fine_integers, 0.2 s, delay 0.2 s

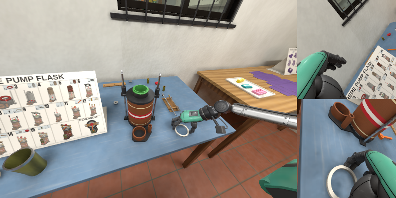R 410 -332 14, 0 0 -100, 59 81 0, 72, tips 15 5 124, 24 91 126, 6 93 125, -10 41 65, -22 39 59. L 431 371 471, 30 -21 -93, -76 54 -36, 96, tips 15 12 123, 21 -106 124, 4 -106 125, -13 -107 122, -28 -104 102. Base. Head -19 27. Camera 191 -29 468, 71 -29 -64, -31 -95 8
41013,-33193,1413,9668,29872,40,7233,1475,513,12443,2415,9143,12558,612,9350,12495,-980,4060,6496,-2159,3949,5863,43081,37098,47130,-13444,26035,-4843,9600,1507,1203,12307,2108,-10568,12423,401,-10622,12529,-1252,-10689,12155,-2813,-10439,10221,0,0,0,-3266,4740

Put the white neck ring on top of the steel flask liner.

40990,-33292,1793,9684,29918,-49,5665,1574,1388,12487,2395,8680,12606,610,8927,12554,-976,4057,6038,-2120,3953,5506,43139,37081,47108,-13448,26040,-4837,9600,1507,1203,12308,2108,-10568,12423,401,-10622,12529,-1252,-10689,12155,-2813,-10439,10221,5,2,-1,-3262,4742
